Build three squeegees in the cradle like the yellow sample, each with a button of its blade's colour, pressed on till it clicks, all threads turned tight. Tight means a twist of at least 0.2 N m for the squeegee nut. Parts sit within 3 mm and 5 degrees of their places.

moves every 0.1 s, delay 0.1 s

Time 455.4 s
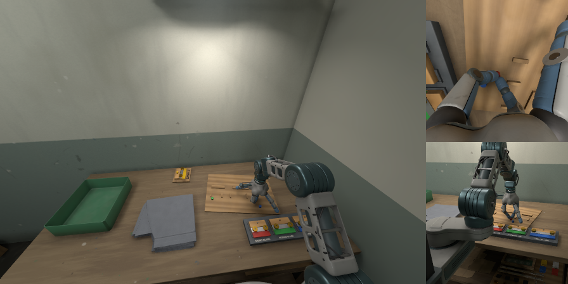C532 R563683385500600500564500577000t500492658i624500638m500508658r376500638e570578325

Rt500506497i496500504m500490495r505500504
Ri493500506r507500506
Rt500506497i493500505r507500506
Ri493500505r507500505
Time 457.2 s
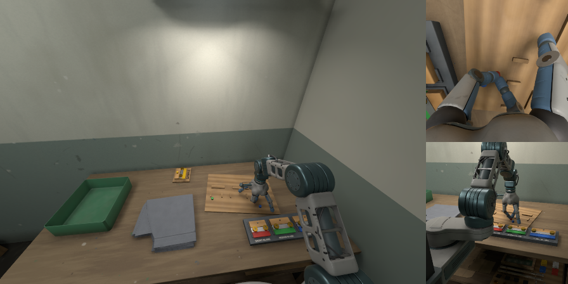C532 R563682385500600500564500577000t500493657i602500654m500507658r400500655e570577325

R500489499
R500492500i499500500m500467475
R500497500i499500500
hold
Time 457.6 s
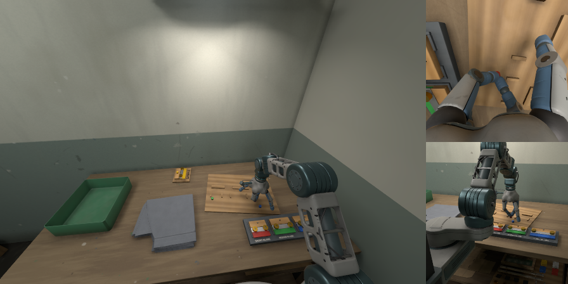C532 R563679385500600500564500577000t500493657i599500655m500507658r402500656e570576324

Ri498500501r501500500
hold
R500494500
R500485498
R498479488500506500500
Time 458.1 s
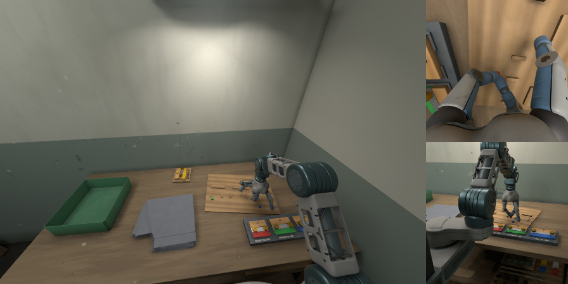C532 R563677385500600500564500577000t500493657i597500656m500507658r403500656e570575322

R496479473500518500500
R493484460500528500500
R492492451500534501500
R491498450499536501500e501486460
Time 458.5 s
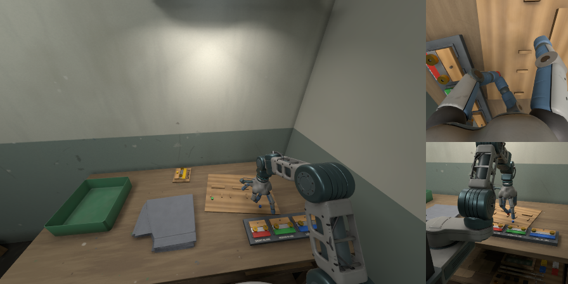C532 R561670372500600501584499555000t500493657i597500656m500507658r403500656e571566308

R492501452499535500500e500491463
R494504460499527500500e500492472
R495507471499516500500
R497507483499508501500
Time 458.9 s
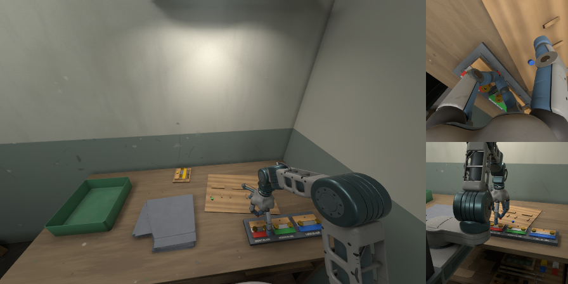C531 R558671354500600501599500514000t500493657i597500656m500507658r403500656e571563296

hold
hold
hold
hold
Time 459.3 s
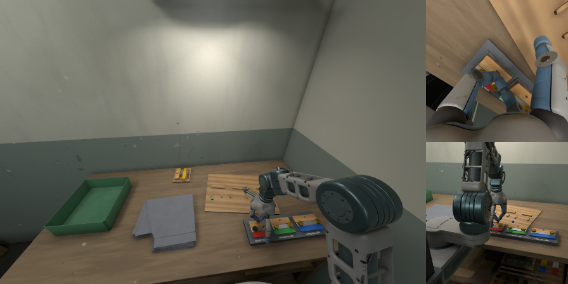C532 R557672350500600500600500509000t500493657i597500656m500507658r403500656e571562295

R500502499
R500503499
R500503500
R500503500
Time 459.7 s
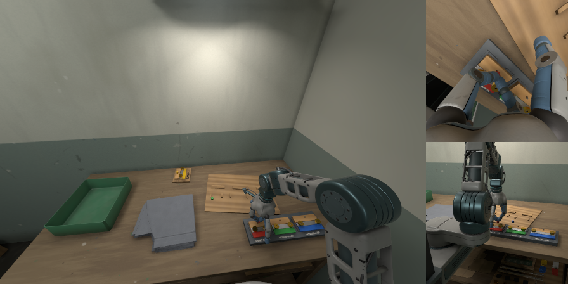C532 R557673350500600500600500509000t500493657i597500656m500507658r403500656e571563295

R500504500
R500505500
R500505500
R500505500
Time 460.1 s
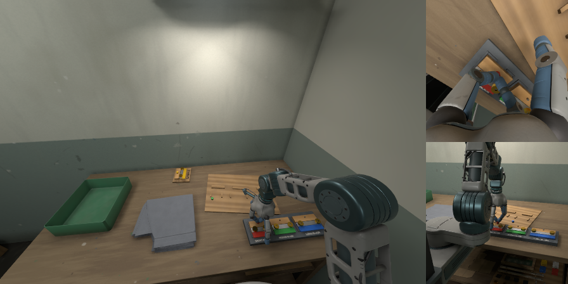C532 R557675350500600500600500509000t500493657i597500656m500507658r403500656e570563296

R500506500
R500509500
R500512500
R500514500
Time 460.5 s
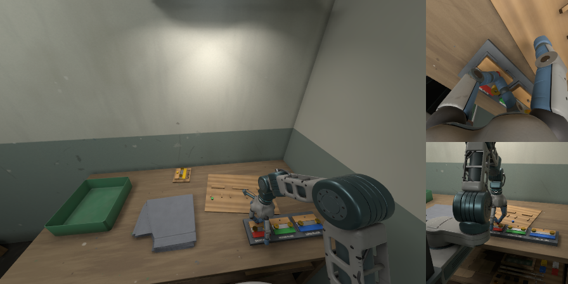C531 R557676351500600500600500509000t500492657i597500656m500507657r403500656e570564298

R500515500
R500514500
R500507500
R500501500
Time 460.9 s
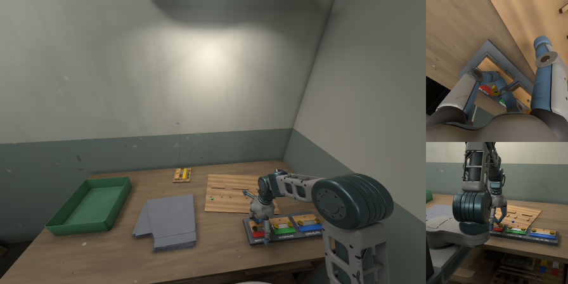C531 R557676351500600500600500509000t500492657i597500656m500506657r403500656e570564298

R500499500500500500500
R500497499
hold
hold
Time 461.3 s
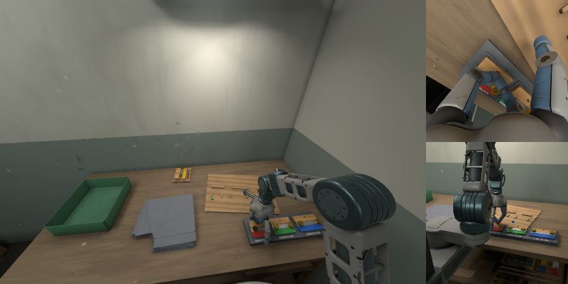C532 R557675350500600500600500509000t500492657i597500656m500507658r403500656e570563296

hold
R500501501t500521486m500468476r499500500
R500502501t500514491i507500496m500478484r493500497
Rt500499497i515500491m500498495r485500492
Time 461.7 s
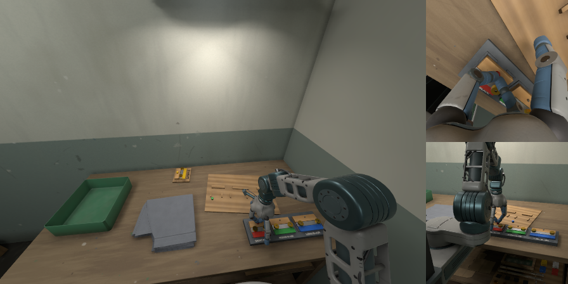C532 R557675350500600500600500509000t500492657i597500656m500507658r402500656e570563296

R500499501500501500500t500488500i520500488m500512500r482500489
R501493504500506500500t500488501i519500487m500514501r486500491
R504488510500512500500t500490502i515500489r486500489
R509490520500523500500r490500492
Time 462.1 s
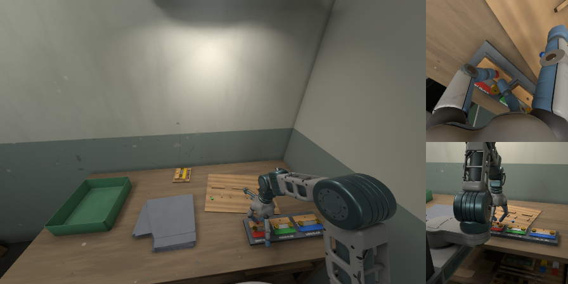C532 R558673352500600500600500500018t500481657i620500642m500518657r383500644e571563297

R513496529500533500500
R514500534500538500500
R515501535500538500500r499500499e504513525
R515502534500538500500e505515523
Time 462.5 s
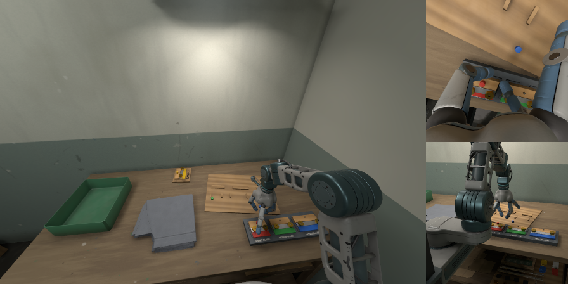C532 R564672365500600500587500450022t500480658i624500638m500520658r376500638e572566306

R514504532500537500500
R511508526501528499500
R508511519501517499500
R504507510
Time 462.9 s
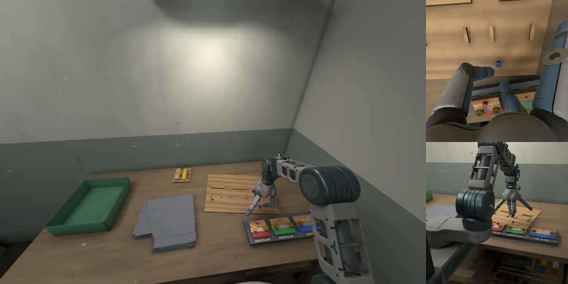C532 R569675377500600500559500419022t500480658i624500638m500520658r376500638e574572315

R502502503500502500500
hold
hold
hold
R500507500
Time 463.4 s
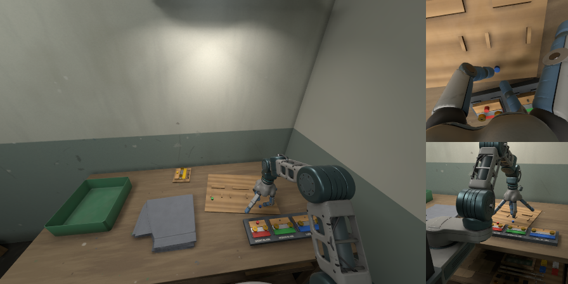C532 R569676378500600500558500418022t500480658i624500638m500520658r376500638e574573316

R500514500
R500516500
R500514500
R500511500501500500500
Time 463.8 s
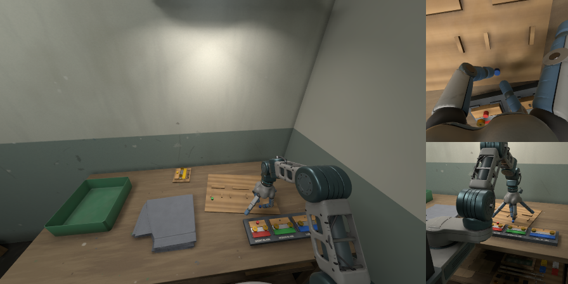C532 R569681377500600499558499418022t500480658i624500638m500521658r376500638e573575319

R500507500
R500503500
hold
hold
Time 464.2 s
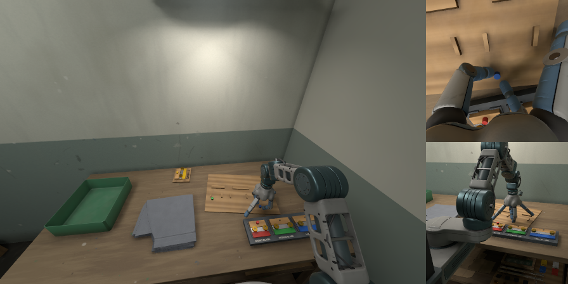C532 R569684378500600500558500418022t500480658i624500638m500521658r376500638e573576319

hold
Rt500505500m500494500
hold
Rt500506500m500494500
Rt500506500m500494500
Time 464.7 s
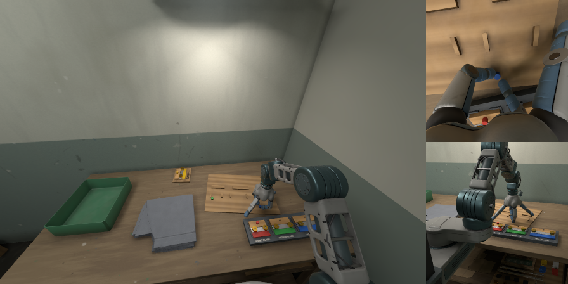C532 R569684378500600500558500418012t500484658i624500638m500515658r376500638e573576319

Rt500506500m500494500
Rt500506500m500494500
Rt500506499m500494499
Rt500505497m500492496
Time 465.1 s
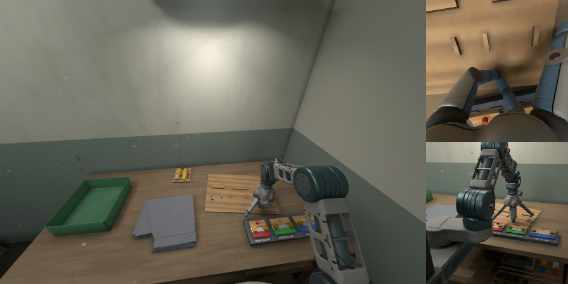C532 R569683378500600500558500418000t500491658i624500638m500509658r376500638e573576319

Rt500507496i498500502m500489494r502500502
Rt500507496i496500503m500488493r504500503
Ri495500504m500488494r505500504
Rt500508496i495500504m500487493r505500504
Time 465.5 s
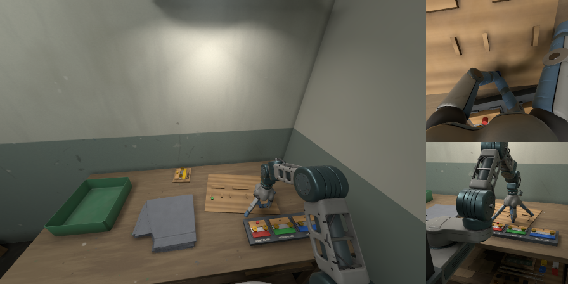C532 R569683378500600500558500418000t500493657i620500641m500507657r380500641e573576319

R500501500t500509495i493500505m500486492r507500505
Rt500510495i494500505m500485491r506500505
Rt500511494i494500504m500484490r506500504
Ri495500504m500483489r505500504
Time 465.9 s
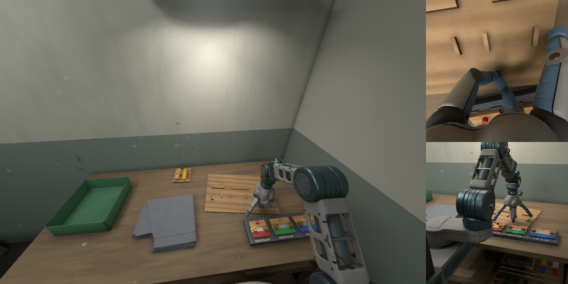C532 R569683378500600500558500418000t500493657i614500646m500507657r386500646e573576319

Rt500512493i495500503m500481488r505500503
Rt500513493i496500503m500480488r504500503
Rt500514492i496500502m500479487r504500502
Ri497500502m500478486r503500502
R500498500t500515491i497500502m500477485r503500502
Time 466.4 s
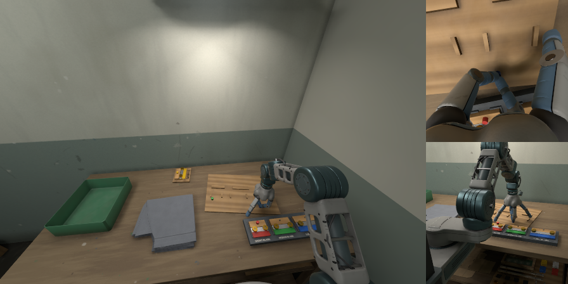C532 R569683378500600500558500418000t500493657i608500650m500507657r392500650e573576319

R500493500t500516490i497500502m500476483r503500502
R500488500
R500487500t500517489i497500502m500474482r503500502
R500491500t500518489i497500502m500473481r503500502
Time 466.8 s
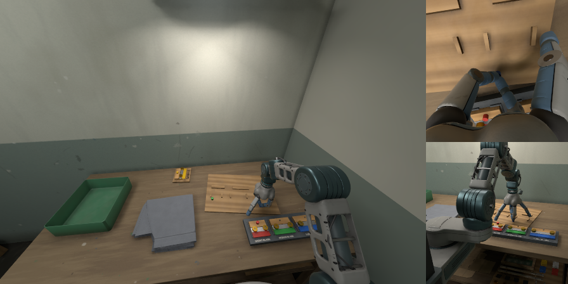C532 R569681378500600500558500418000t500493657i605500652m500507657r395500652e573574318

Rt500519488i497500502m500472480r503500501
R500499500t500519487i498500501m500471478
Rt500520487m500470478r502500501
Rt500521486i499500500m500469476r503500502
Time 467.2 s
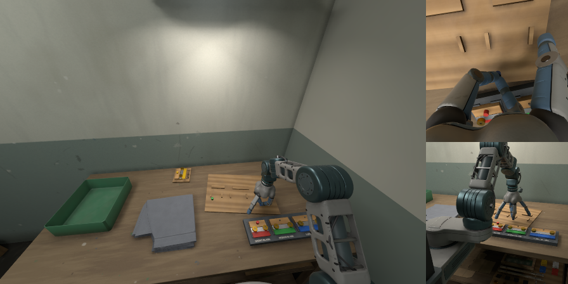C532 R569678378500600500558500418000t500493657i602500654m500507657r398500654e574573317

R500498500i498500501r503500502
R503488499i497500501r503500501
R508479497500498500500i496500502
R525479490500487500500
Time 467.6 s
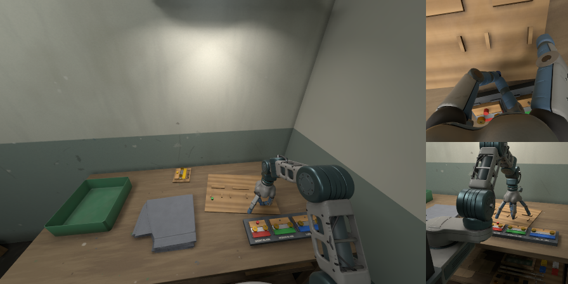C532 R570675377500600500558500419000t500493657i600500655m500507657r401500655e574571315

R542485484500474500500
R552492480499466500500e522497479
R556497479499464500500e523500480
R556500479500464500500e524503483
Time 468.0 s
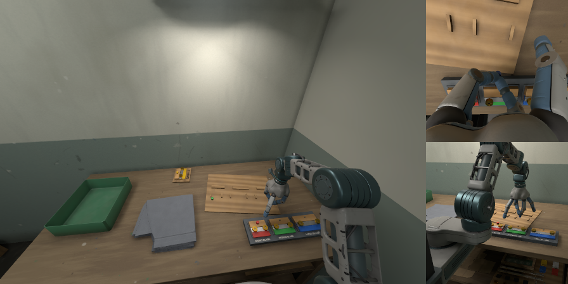C532 R588669370500600500584500447000t500493657i597500656m500507657r402500655e583569306

R556501479500464500500
R554502479500465500500
R550504481500469500500
R539505485500479499500
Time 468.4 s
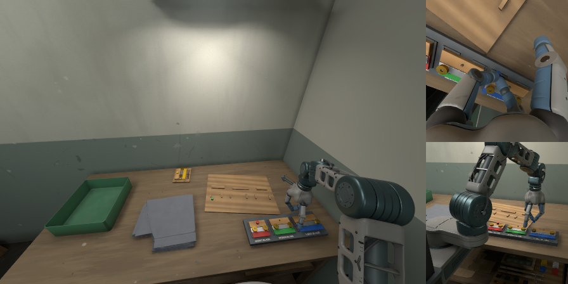C532 R611670361499600500600501495000t500493657i597500656m500507657r402500655e593571300

R527506489500490499500
R514505495500496499500
hold
R500500500
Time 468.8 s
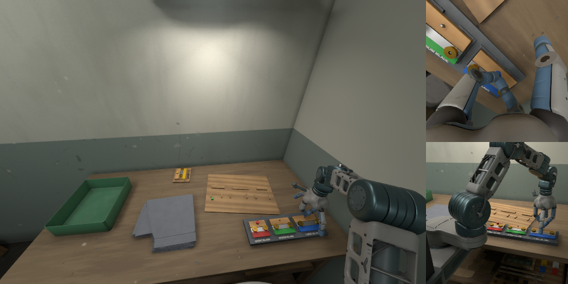C532 R621673357500600500599500510000t500493657i597500656m500507657r402500655e596572299

hold
hold
R500502499
R500503498
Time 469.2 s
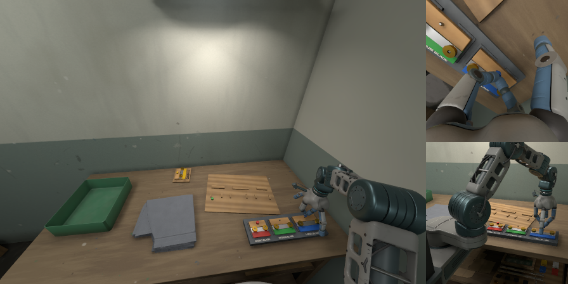C532 R621672357500600500599500510000t500493657i597500656m500507657r402500655e596572299

R500504498
R499503499
R499504500
R500505500
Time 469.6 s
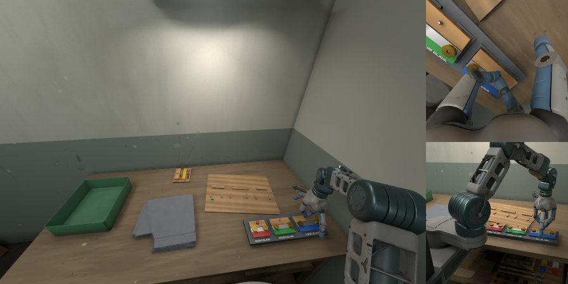C532 R621674357500600500599500510000t500493657i597500656m500507657r402500655e596572300

R500505500
R500504500
R500505500
R500508500
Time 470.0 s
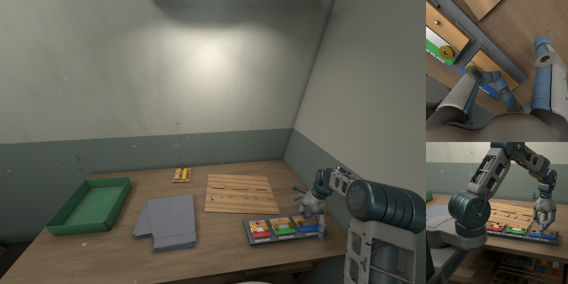C532 R621676357500600500599500510000t500493657i597500656m500507657r402500655e596573300

R500511500
R500514500
R500515500499500501500
R500513500
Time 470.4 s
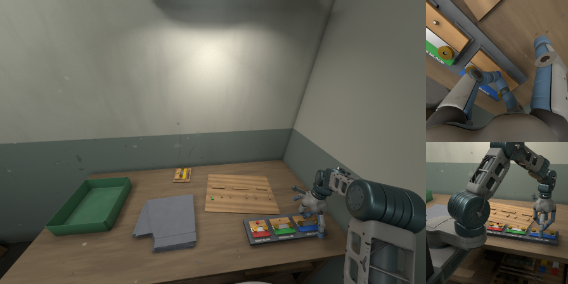C531 R622676357501600501600499510000t500493657i597500656m500507657r402500655e597573301

R500507500
R500500500
R500498500
R500497499
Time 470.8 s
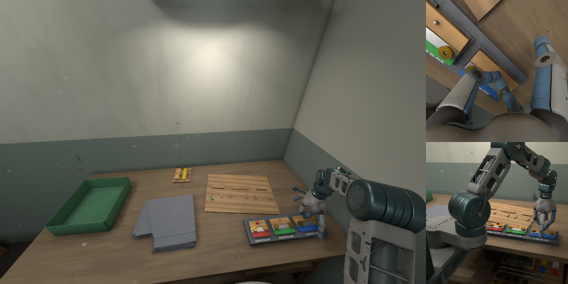C532 R621676357500600500600500510000t500493657i597500656m500507657r402500655e596573300

hold
R499498500
hold
hold
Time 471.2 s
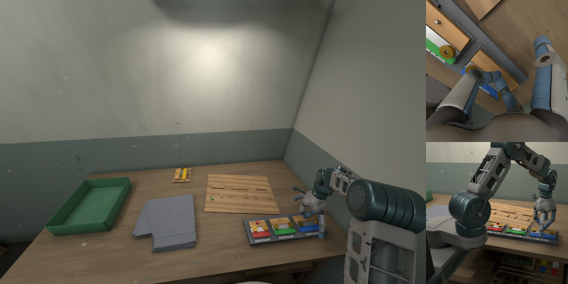C532 R621675356500600500600500510000t500493657i597500656m500507657r402500655e596572300

hold
R500501501t500517488i503500499m500473480r498500499
R500502501t500503495i513500493m500491491r489500494
Rt500486500i520500487m500512499r480500488
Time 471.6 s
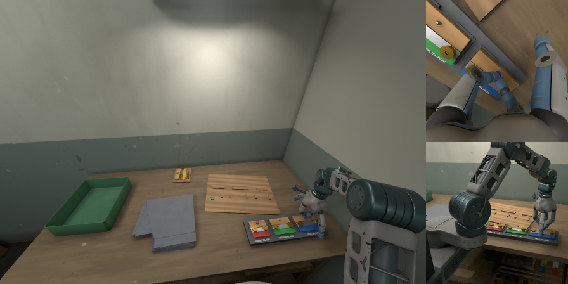C532 R621676357500600500600500510000t500493657i599500655m500507657r401500655e596573301

R499498501500499500500t500482501i518500488m500520501r481500488
R496492505500494500500t500481503i514500490m500521503r486500490e497501498
R491488511500487500500t500490501i510500492m500513502r490500492
R481491520500475500500
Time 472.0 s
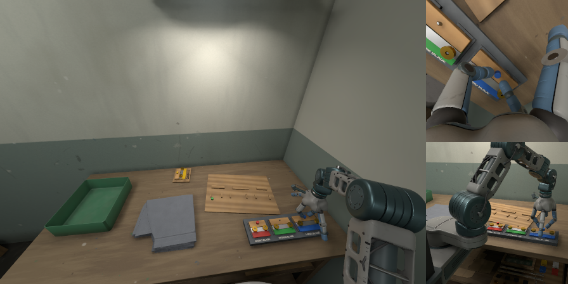C532 R620673358500600500599500516031t500474657i619500642m500525657r381500642e595572301

R472496531500464500500
R468500536500459500500
R468500537500458500500
R468501536500457500500
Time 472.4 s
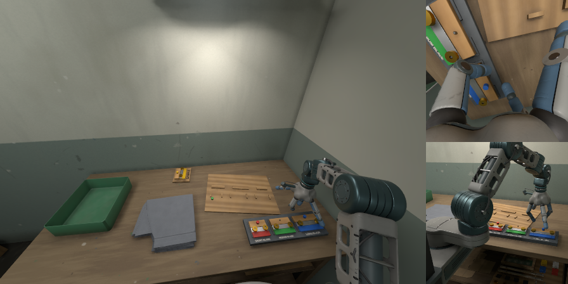C532 R610672369500600500582500557036t500473657i624500639m500528657r376500638e592573307

R468501537500457500500e487515527
R468503536500458500500
R470504534500461500500
R475507528501473500500
